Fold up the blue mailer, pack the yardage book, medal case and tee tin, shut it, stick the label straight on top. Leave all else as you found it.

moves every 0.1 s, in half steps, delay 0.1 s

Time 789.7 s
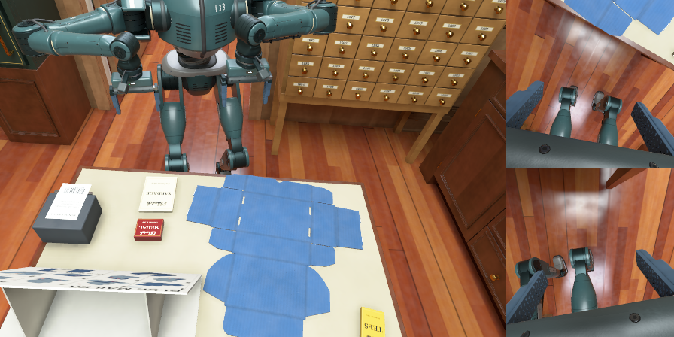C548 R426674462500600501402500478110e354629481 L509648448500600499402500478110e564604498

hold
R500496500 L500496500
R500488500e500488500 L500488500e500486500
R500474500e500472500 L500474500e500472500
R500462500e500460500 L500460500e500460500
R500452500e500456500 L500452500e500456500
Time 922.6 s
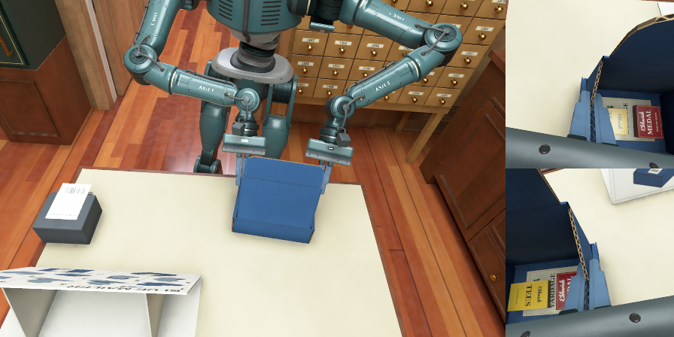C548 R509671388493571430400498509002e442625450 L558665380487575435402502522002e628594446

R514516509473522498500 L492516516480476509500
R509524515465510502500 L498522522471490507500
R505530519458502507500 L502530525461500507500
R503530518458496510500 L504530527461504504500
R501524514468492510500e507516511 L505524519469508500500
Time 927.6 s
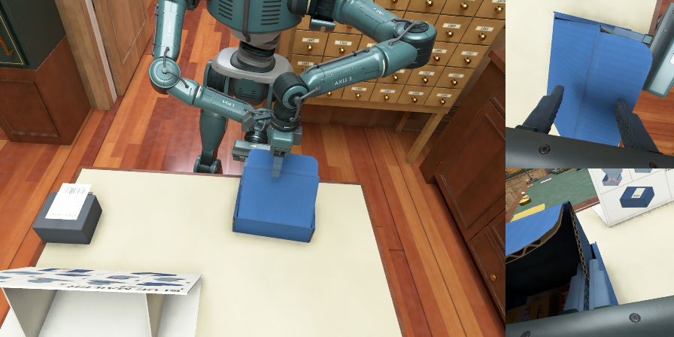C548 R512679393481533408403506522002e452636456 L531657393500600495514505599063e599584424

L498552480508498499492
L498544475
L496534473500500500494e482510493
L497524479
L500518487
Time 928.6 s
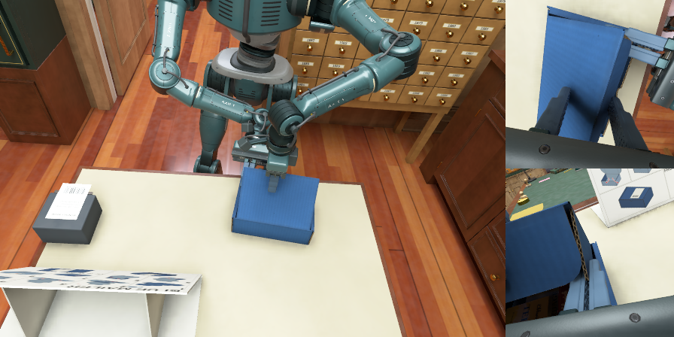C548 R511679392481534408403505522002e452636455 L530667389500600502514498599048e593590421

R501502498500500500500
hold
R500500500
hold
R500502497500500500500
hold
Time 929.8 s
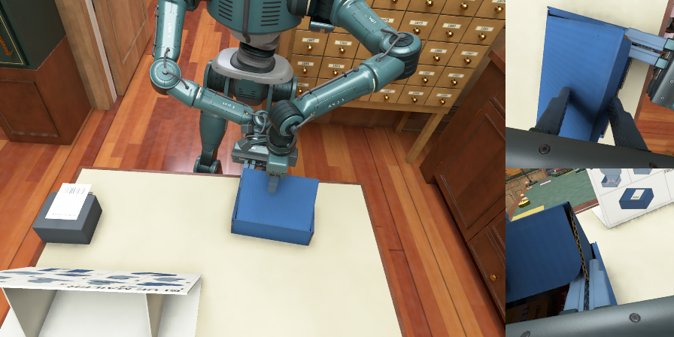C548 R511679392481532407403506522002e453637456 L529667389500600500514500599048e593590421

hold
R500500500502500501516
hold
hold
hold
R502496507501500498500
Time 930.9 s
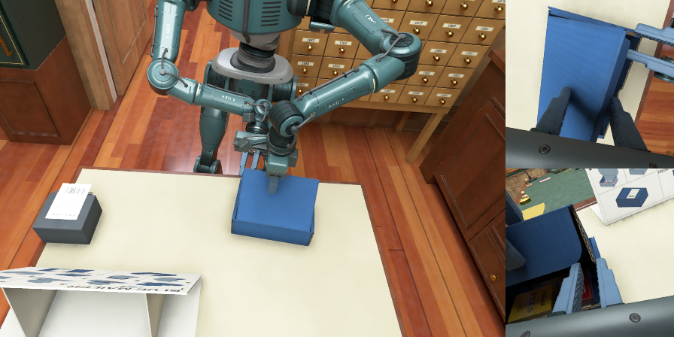C548 R512676401481534408403506522018e451638457 L529667388500600500514500599046e593590421

R462494515503498503500
R459498505509492502500
R464500496520482504497
R468502489533470507500e421452489
R474502484542460509500e418434487
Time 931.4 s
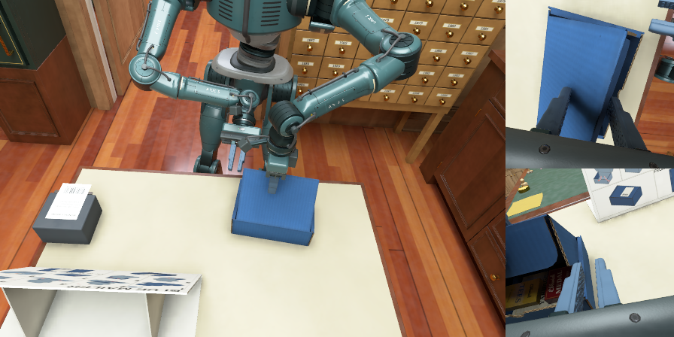C548 R503674404488543411401501514015e439635456 L529667388500600499514501599046e593590421

R480500483545454511500e424426489
R486500483544450513496e435424491
R491502482538446513500e448424491
R497502479533442514500e465426489
R502504481524440515500e480426486
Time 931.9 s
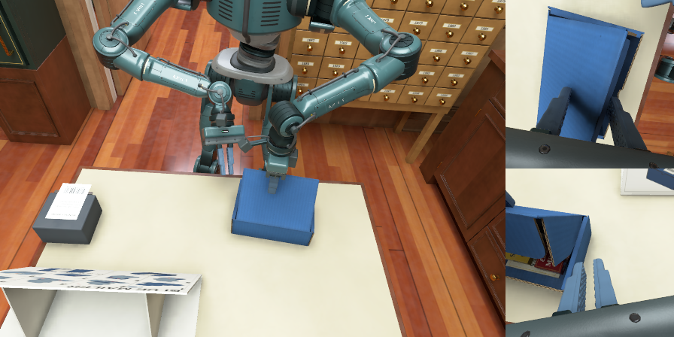C548 R499675400516573434405493469011e421616453 L529668388500600499514501599046e593591421

R505506481519436515489
R507508482516434516500
R510508482514436514500
R512510482511438515500
R515512481508442512500
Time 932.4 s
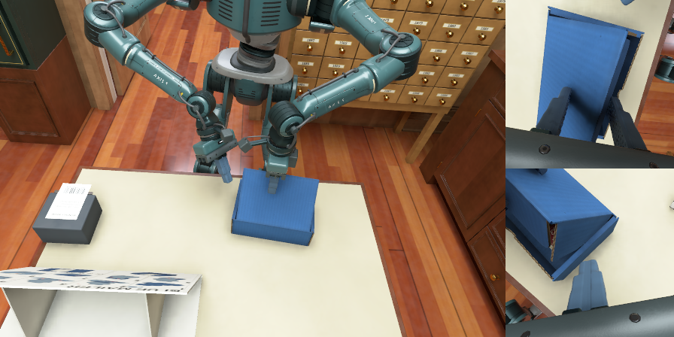C548 R500677395535585462438490422000e421599449 L529668388500600500514501599046e593590421

R517516483507446511500
R519522487506456508500
R524530493505474504500
R524536496502490501500
R516532500
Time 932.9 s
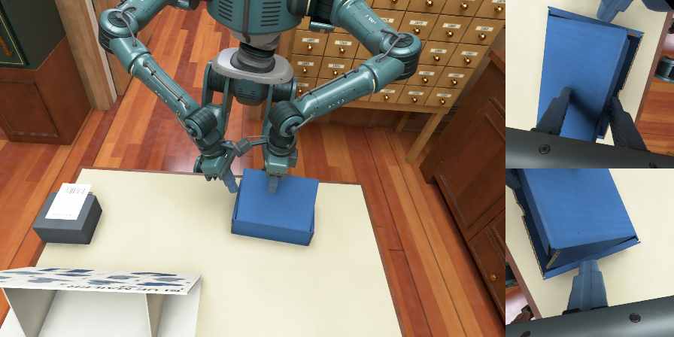C548 R505682391540590480470492405000e430601445 L529668388500600500514501599046e593590421

R506524499
R501522498
R501520498
R500512500
hold
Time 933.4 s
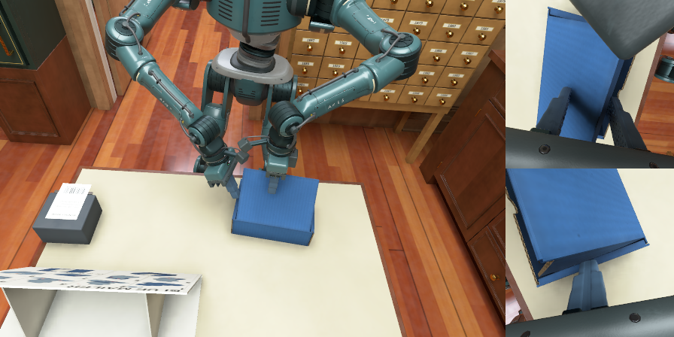C548 R506687391540589480471491405000e433605445 L529668388500600499514501599046e593590421

R502510501502500501500
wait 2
R502514501 L503518497497500500504
R502518501 L503532497494500501511
L503544503492500501500
R503518503 L505548507486500501508
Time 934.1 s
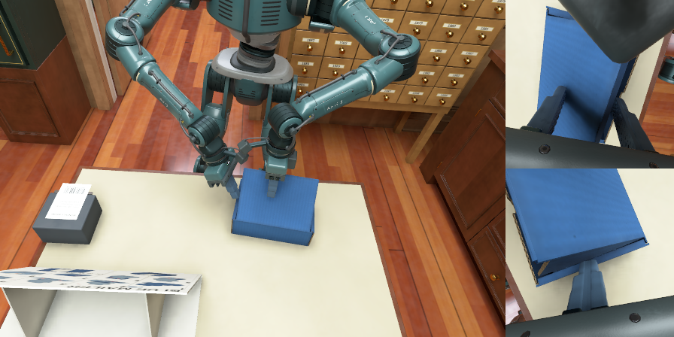C548 R506687391540589479471491405000e433605445 L529671388499600497514504599058e593592422

L506552508480500502500
L505548507476500504504
L505540507479500503500
L505528507485500503508
L505520509
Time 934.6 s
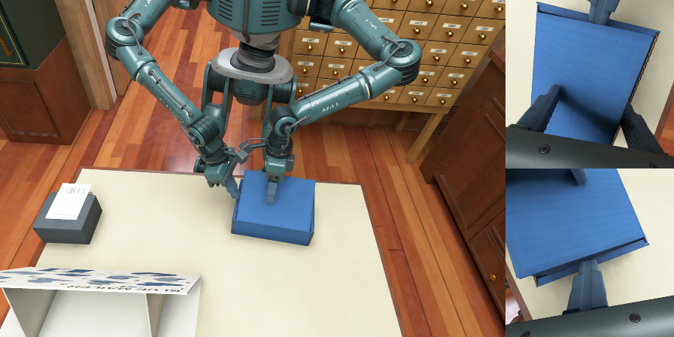C548 R506687391540589479470491405000e433605445 L530680391497597478514522596076e597595423

L504510508503498500514
L504506511510498498500
L504502511513500497514e498494499
L504500514514502499500e498492499
L504502514511500499500e498492499
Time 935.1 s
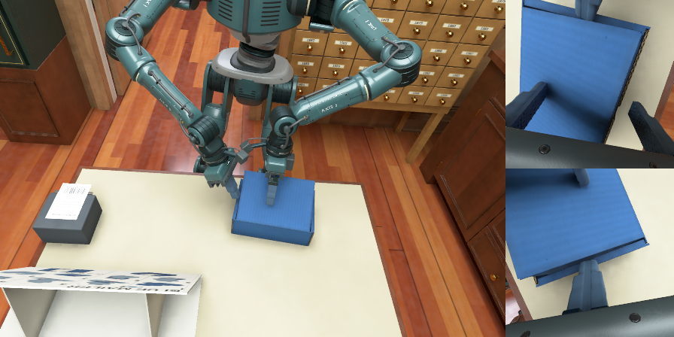C548 R506687391540589480471491405000e432605445 L530681394498598481514519597103e597596423

L504510517e500500500
L503518518501500498500e502508501
L503526518499500502500
L504532517499500502500
L502528510497500500500
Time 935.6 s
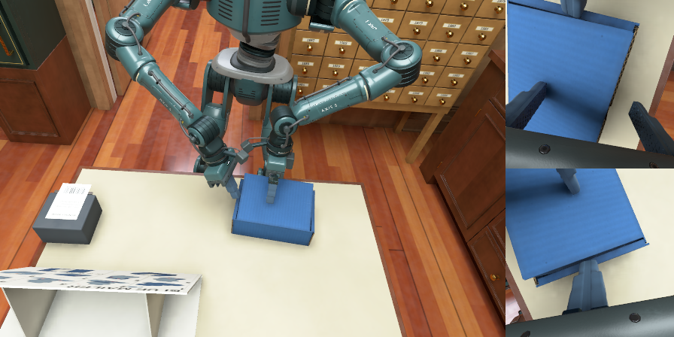C548 R506687391540589480471492405000e433605445 L531684397497598482514518597103e598596423

L503526505
L502524504500500500500
L502522501500500500500
L502516501500500500500
hold
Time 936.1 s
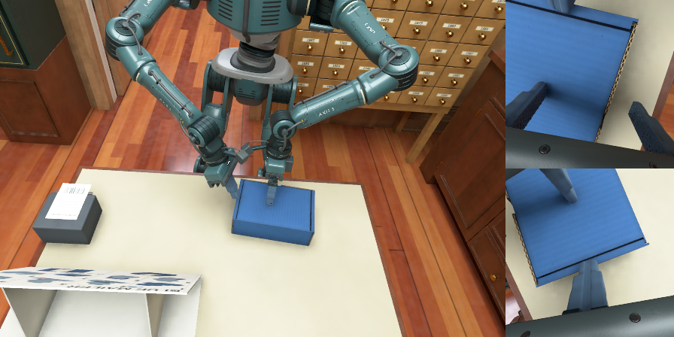C548 R506687391540589480471491405000e433605445 L531689398497598479514521597103e597599424

hold
R502502501 L502492504503500500500
R500484500 L503476505503500500497
R497470497 L502458507
R488462495 L502450510500500500488
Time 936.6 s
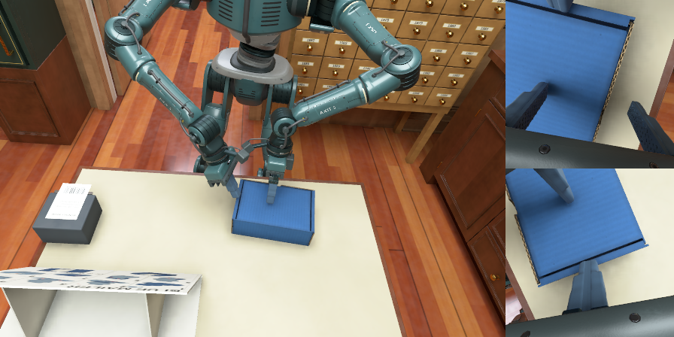C548 R507685391540590480471492405000e432605445 L531686399497598479514521597100e598598424

R467474499494500501500e468472507 L500454510
R443488500487498503510 L501464506500500500489e509474502
R417496504481496505507 L501476506
R401498507475494505508 L502488504500498500490
R391500509474494507500 L508496499502494501500
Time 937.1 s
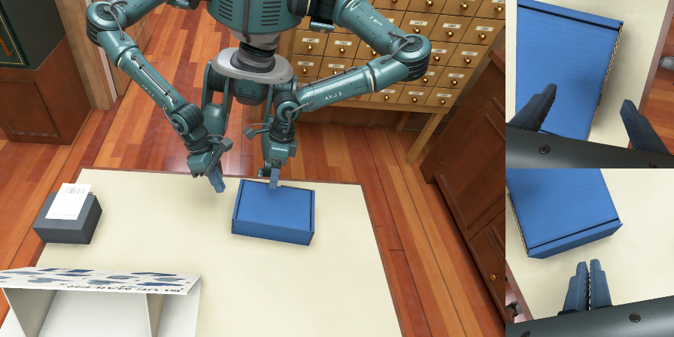C548 R493680391538588472473481406005e423598448 L532676401497598479514521597076e601592425

R391498509471494507503 L519498495502486504487
R390500511471494507500e422494560 L541500487502468510500
R389502512471494507500e423496569 L559502481504450514489
R392500512469494506500 L570502478504440517500
R392500512469494506505 L572502476503436518495e559500541
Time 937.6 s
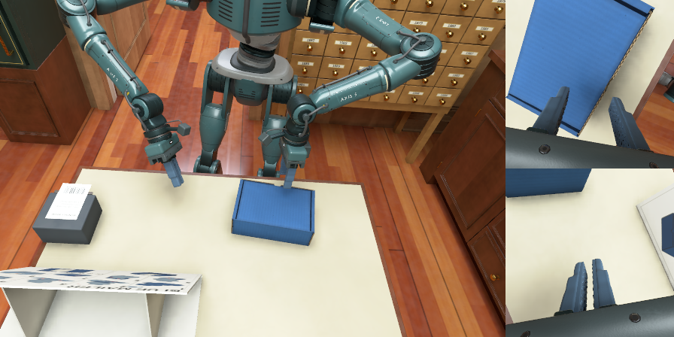C548 R464680394535580452480456413009e401596463 L541676398495598480486519597051e609593429

R390500511471494507500 L570500475503434518500
R389500512470494509500 L568500473503434518495
R389502512468494507500 L570502475506436518500
R389502512469494506505 L570502475505436519495
R389500512471494507500 L568502473503434518500
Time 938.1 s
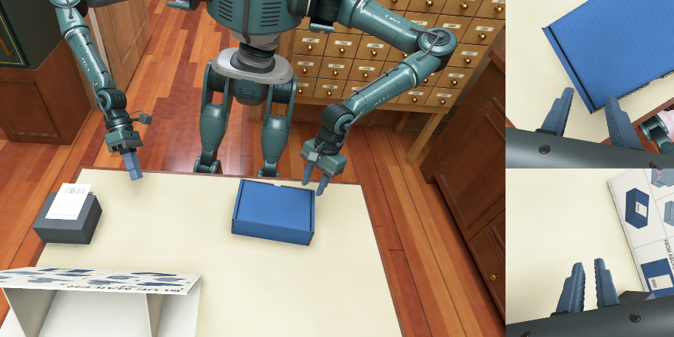C548 R436680397534566433488432427018e386600485 L560676391490597480432508573036e623594440

R389500512470494509500 L570502472504434517497
R389500512469494506500 L567500472504440517500
R392502512469494506504 L563500477503446515500
R409500510475496505500 L553502479503454513500e516494521
R428500508481498505500 L542502483502464510500
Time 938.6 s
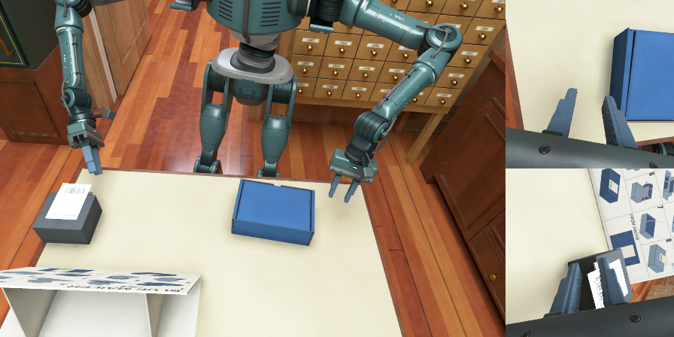C548 R408680400535548420496415447023e382606502 L577676385487596477404493527033e631595449

R438500506483498504500 L523500491501480506500
R445502507485498503500 L508500496500494503497
R465500505 L500500500500500500500
R487500500
R498500499500500500500
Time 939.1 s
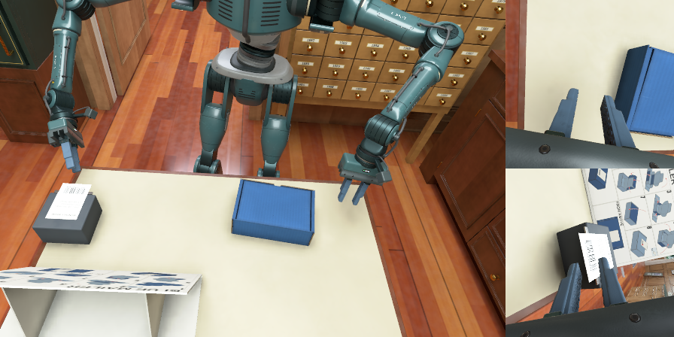C548 R395680402536539415499409458023e382609505 L581676383486596476402489514030e632594451

hold
hold
hold
R506508487
R513518472
R516524459500498500500
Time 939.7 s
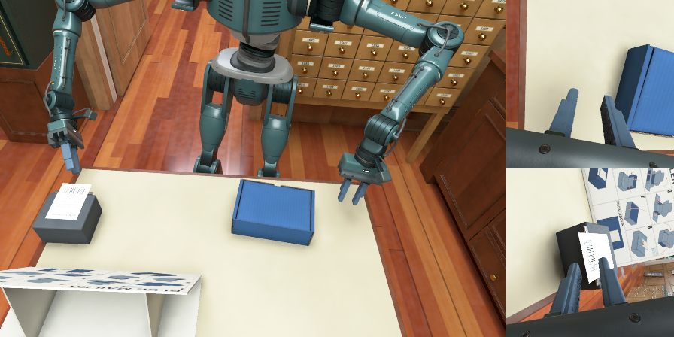C548 R396681400536539415499409458023e382610504 L581676383486596476402490515030e632594451

R513522456
R508512462
R504502473
R501490483
R499484492500500500496
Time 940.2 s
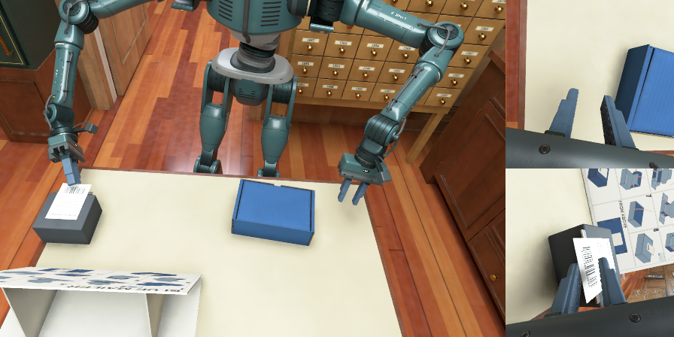C548 R398684391537539416500409458023e386614495 L581676383486596476402490515030e632594451

R500486497
R500494500
hold
hold
R500498500500500500494
